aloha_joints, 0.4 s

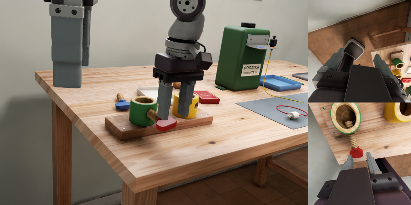R joints -13 38 40 87 -1 15 49, 419 -110 938, 1 0 -100, -58 -81 0, 42. L joints -2 31 18 96 0 36 31, 470 175 1080, 0 0 -100, 48 -88 -1, 94. Torso joints 866. Camera 248 486 1172, 32 -89 -33, -92 -37 10
[-0.035, 0.534, 0.317, 1.671, -0.007, 0.621, 0.541, 1.00, -0.219, 0.661, 0.695, 1.523, -0.017, 0.254, 0.860, 0.45, 0.866]

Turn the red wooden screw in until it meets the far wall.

[-0.033, 0.535, 0.317, 1.671, -0.006, 0.620, 0.539, 1.00, -0.249, 0.802, 0.678, 1.403, -0.016, 0.251, 0.888, 0.45, 0.866]
